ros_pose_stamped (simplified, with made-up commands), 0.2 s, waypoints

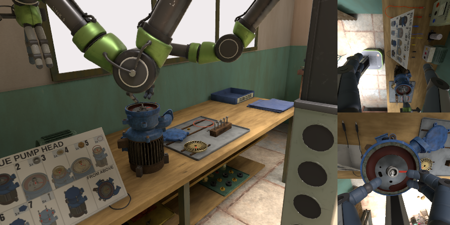R 572 103 321, 2 -9 -100, 16 -98 9, 49, tips 0 -33 133, 12 33 134, -12 33 135. L 474 510 538, 0 0 -100, 100 -7 0, 126, tips 0 75 145, 12 -74 147, -12 -74 147. Base. Camera -261 699 592, 71 -64 -31, -68 -73 -4
right_pose: {position: {x: 0.5719, y: 0.1031, z: 0.3215}, orientation: {x: 0.996, y: 0.082, z: 0.004, w: 0.043}}
right_gripper: {position: 0.0486}
right_thumb: {thumb_x: 0.0000, thumb_y: -0.0327, thumb_z: 0.1325}
right_index: {index_x: 0.0115, index_y: 0.0327, index_z: 0.1340}
right_middle: {middle_x: -0.0115, middle_y: 0.0332, middle_z: 0.1347}
left_pose: {position: {x: 0.4741, y: 0.5098, z: 0.5382}, orientation: {x: 0.732, y: 0.682, z: 0.000, w: 0.001}}
left_gripper: {position: 0.1261}
left_thumb: {thumb_x: 0.0000, thumb_y: 0.0752, thumb_z: 0.1454}
left_index: {index_x: 0.0115, index_y: -0.0741, index_z: 0.1465}
left_middle: {middle_x: -0.0115, middle_y: -0.0741, middle_z: 0.1465}
base: {forward: 0.0000, left: 0.0000, turn_left: 0.000}

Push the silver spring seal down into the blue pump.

right_pose: {position: {x: 0.5717, y: 0.1030, z: 0.3215}, orientation: {x: 0.996, y: 0.082, z: 0.004, w: 0.043}}
right_gripper: {position: 0.0413}
right_thumb: {thumb_x: 0.0000, thumb_y: -0.0300, thumb_z: 0.1292}
right_index: {index_x: 0.0115, index_y: 0.0288, index_z: 0.1312}
right_middle: {middle_x: -0.0115, middle_y: 0.0297, middle_z: 0.1308}
left_pose: {position: {x: 0.4739, y: 0.5096, z: 0.5383}, orientation: {x: 0.732, y: 0.682, z: 0.000, w: 0.001}}
